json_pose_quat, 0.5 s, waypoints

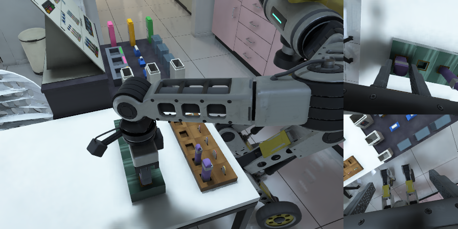R 388 -111 331, 0 0 -100, 0 -100 0, 110. L 500 399 72, 0 0 -100, 30 -95 0, 36. Base. Camera 440 732 541, -1 -75 -67, -100 2 -1
{"right": {"position": [0.388, -0.111, 0.331], "rotation": [0.000, -1.000, 0.001, 0.000], "gripper": 0.110}, "left": {"position": [0.500, 0.399, 0.072], "rotation": [0.002, -0.989, -0.150, -0.001], "gripper": 0.036}, "base": [0.000, 0.000, 0.000]}

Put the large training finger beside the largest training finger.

{"left": {"position": [0.464, 0.394, 0.113], "rotation": [0.001, -0.989, -0.150, -0.001]}}
